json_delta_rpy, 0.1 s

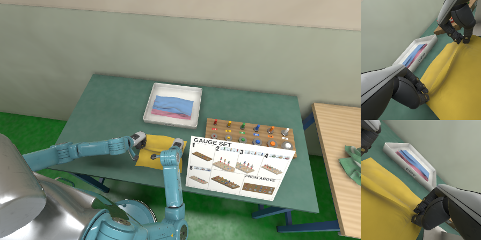R 479 -258 887, 3 -5 -100, 100 3 3, 0, tips 16 30 124, 21 46 124, 5 46 125. L 451 -67 887, 2 -2 -100, -99 13 -3, 0, tips 16 -34 124, 22 -47 125, 4 -46 124. Base. Camera 130 -413 1834, 48 19 -86, 34 -94 -2

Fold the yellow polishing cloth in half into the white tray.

{"right": {"position": {"x": 0.4, "y": 1.0, "z": 3.1}}, "left": {"position": {"x": 0.4, "y": 0.3, "z": 3.3}, "rotation": {"roll": -0.2, "pitch": -0.5, "yaw": 0.0}}}
